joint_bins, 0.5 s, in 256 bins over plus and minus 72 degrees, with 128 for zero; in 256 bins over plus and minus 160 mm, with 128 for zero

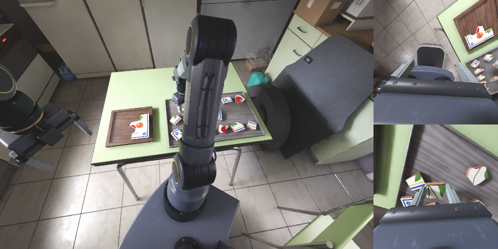R joints 43 15 -10 107 -14 44 -21, 279 -518 71, -1 0 -100, -38 -93 0, 52. L joints -48 30 0 77 -13 88 50, 373 -59 318, 0 0 -100, 0 -100 0, 110. Torso joints 444. Base. Head -60 55. Camera 7 -64 687, 28 -49 -82, -87 -49 0

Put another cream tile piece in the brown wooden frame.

96 143 131 118 120 134 180 96 128 128 128 128 128 128 128 255 128 128 128 128 128 128
